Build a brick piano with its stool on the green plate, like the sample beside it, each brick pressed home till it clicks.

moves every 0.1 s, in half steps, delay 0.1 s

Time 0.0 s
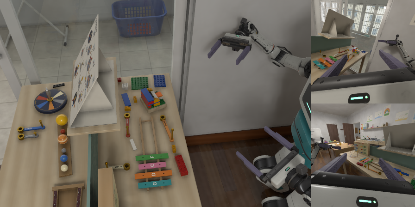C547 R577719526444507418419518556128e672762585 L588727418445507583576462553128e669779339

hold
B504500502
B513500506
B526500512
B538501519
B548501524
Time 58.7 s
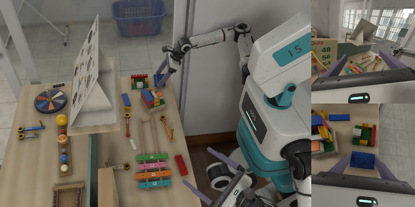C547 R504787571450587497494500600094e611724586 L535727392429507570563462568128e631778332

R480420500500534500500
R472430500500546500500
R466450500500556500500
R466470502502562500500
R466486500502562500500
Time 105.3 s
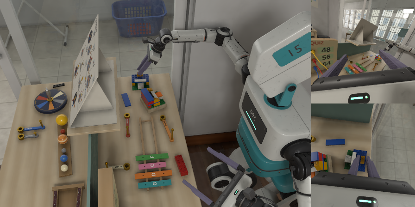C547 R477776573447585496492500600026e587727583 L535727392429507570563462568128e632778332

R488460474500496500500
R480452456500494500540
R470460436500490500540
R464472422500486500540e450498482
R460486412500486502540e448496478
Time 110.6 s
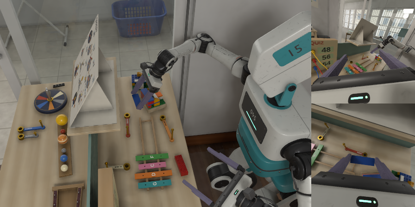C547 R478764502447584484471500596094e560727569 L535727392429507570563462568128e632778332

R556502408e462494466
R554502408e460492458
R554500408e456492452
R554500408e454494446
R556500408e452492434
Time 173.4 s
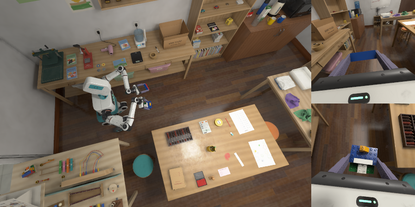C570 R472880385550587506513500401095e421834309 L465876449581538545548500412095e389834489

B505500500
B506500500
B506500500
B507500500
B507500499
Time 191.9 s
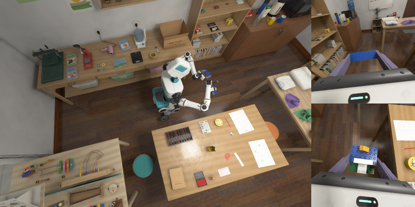C570 R681880437550587506512500401095e630834361 L675876501581538544548500412095e599834542

B508500502
B507500501
B506500501
B505500501
hold
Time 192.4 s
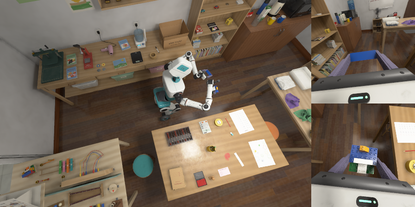C570 R685880439550587507513500401095e634834363 L678876503581538545548500412095e602834543

B501500500
hold
B502500500
B503500501
B505500501
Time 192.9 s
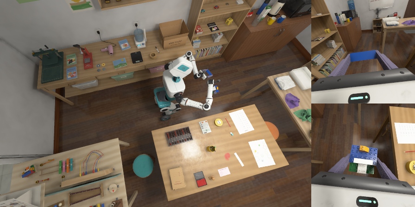C570 R686880439550587507513500401095e635834363 L679876504581538545548500413095e603834544

B506500501
B507500501
B508500501
B509500502
B509500502
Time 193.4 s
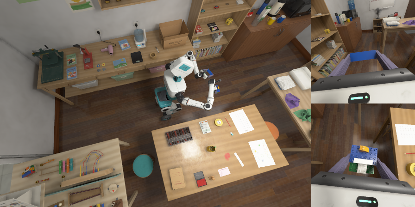C570 R690880441550587507514500401095e640834365 L683876505581538545549500413095e606834545

B509500502
B510500502
B510500502
B510500501
B510500501
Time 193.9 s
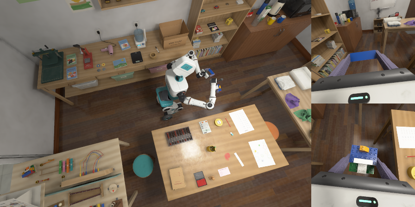C570 R695880444549587507514500401095e645834367 L688876508580538546549500413095e611834547

B509500502
B508500502
B507500501
B506500501
B505500501
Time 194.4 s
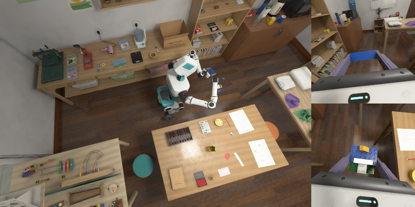C570 R699880446549587507515500401095e650834368 L692876510580538546550500413095e614834549

B504500501
hold
hold
B501500500
B503500500
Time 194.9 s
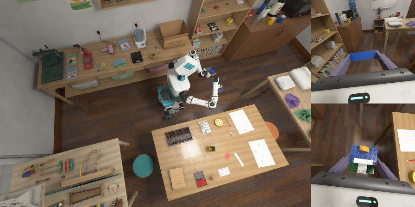C570 R700880446549587508515500401095e651834369 L692876510580538546550500413095e615834549

B504500501
B505500501
B507500501
B508500501
B509500502
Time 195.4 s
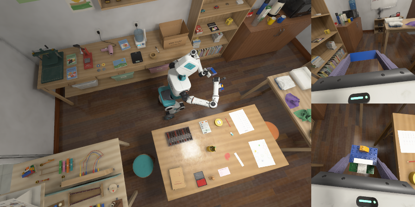C570 R704880448549587508515500401095e655834370 L696876512580538547550500414095e618834550

B509500502
B510500502
B510500502
B510500502
B510500502
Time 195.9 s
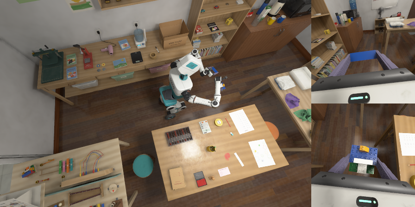C570 R709880451549587508516500401095e660834373 L700876515580538547551500414095e622834552

B510500501
B509500501
B508500502
B507500502
B506500501
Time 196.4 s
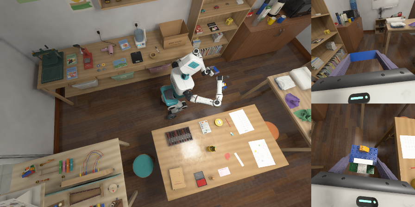C570 R713880453549587508517500401095e666834375 L704876517579538548552500414095e626834554

B504500500
B503500500
hold
hold
B501500501
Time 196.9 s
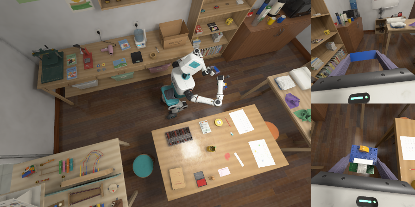C570 R715880453549587508517500401095e667834375 L706876517579538548552500414095e628834554

B503500501
B505500501
B506500501
B507500501
B508500501
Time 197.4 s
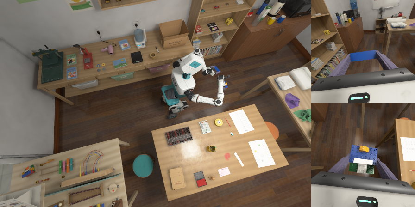C570 R717880455549587509517500401095e670834376 L708876519579538548552500415095e630834555

B509500502
B509500502
B510500502
B510500502
B510500502
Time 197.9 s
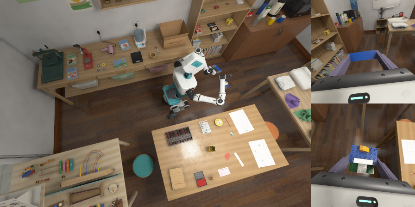C570 R722880458549587509518500402095e675834379 L712876521579538549553500415095e634834558

B510500501
B510500501
B509500502
B508500502
B507500501
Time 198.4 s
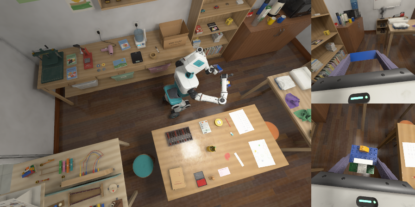C570 R727880460549587509519500402095e681834381 L717876524578538549553500415095e638834560

B506500501
B505500501
hold
B501500500
hold
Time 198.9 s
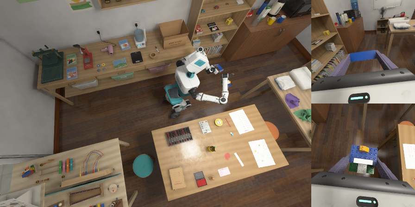C570 R729880461549587509519500402095e683834382 L719876525578538549553500415095e640834560

B502500500
B503500501
B504500501
B506500501
B507500501
B508500502
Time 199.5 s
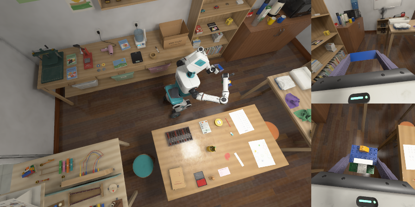C570 R731880462549587510519500402095e685834383 L720876526578538550554500416095e642834561

B509500502
B510500502
B510500501
B510500502
B510500502
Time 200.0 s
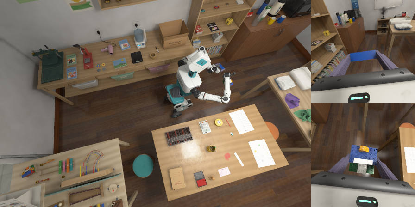C570 R736880465549587510520500402095e691834386 L725876529578538550554500416095e647834564

B510500502
B509500501
B509500501
B508500502
B507500502
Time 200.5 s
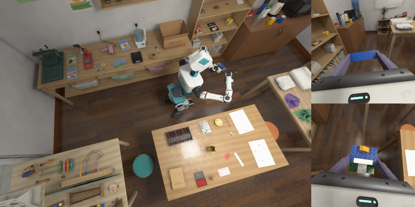C570 R741880468549587510520500402095e696834388 L730876531578538551555500416095e651834566

B505500501
B504500500
B503500500
hold
hold
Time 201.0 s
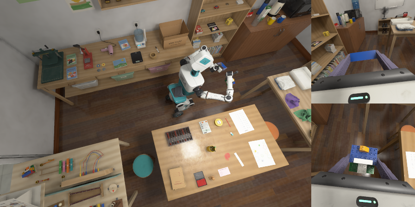C570 R743880469549587510521500402095e698834389 L732876532577538551555500416095e652834566

B501500501
B503500501
B505500501
B506500501
B507500501
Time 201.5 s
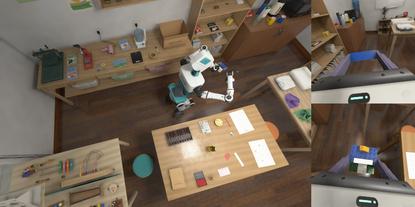C570 R744880470549587510521500402095e700834389 L733876533577538551555500417095e653834567

B508500501
B509500502
B510500502
B510500502
B510500502
